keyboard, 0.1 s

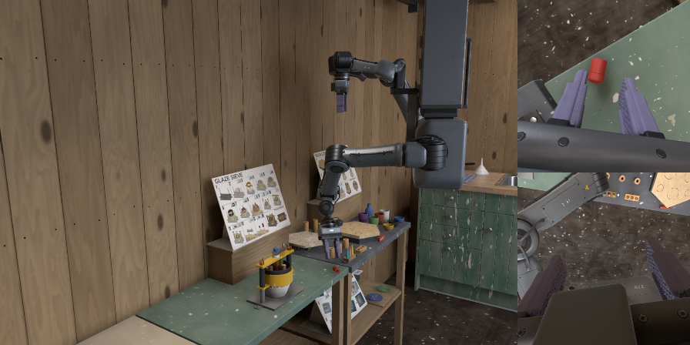R 359 81 1893, 0 100 0, 31 0 95, 94. L 306 707 1784, 8 91 -42, -97 -2 -23, 38. Base. Camera 774, 0 18 98, 100 2 0

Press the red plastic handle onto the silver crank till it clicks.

L> d2 f3 w1 e1
